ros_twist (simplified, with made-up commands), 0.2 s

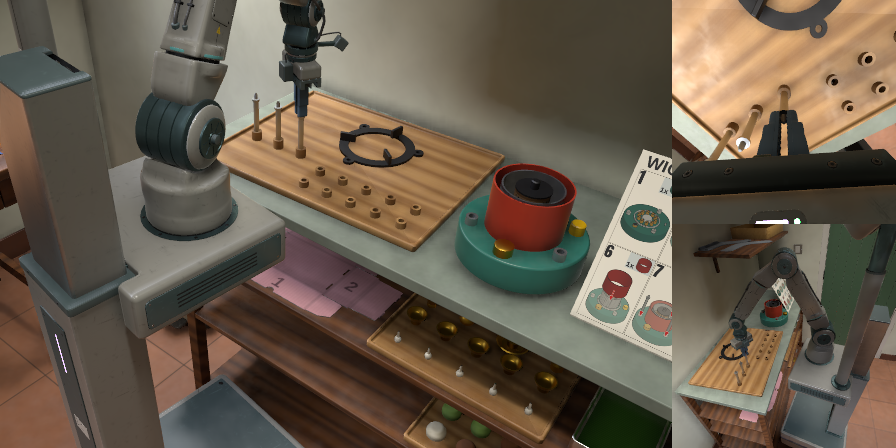R 457 148 128, 1 0 -100, -36 -93 0, 7. Base. Camera -450 -823 786, 59 55 -59, 71 -71 4

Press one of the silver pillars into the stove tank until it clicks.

twist: {linear: {x: 0.002, y: 0.000, z: -0.003}, angular: {x: 0.00, y: 0.00, z: 0.00}}
gripper: {position: 0.000}
cmd_vel: {linear: {x: 0.000, y: 0.000}, angular: {z: 0.00}}
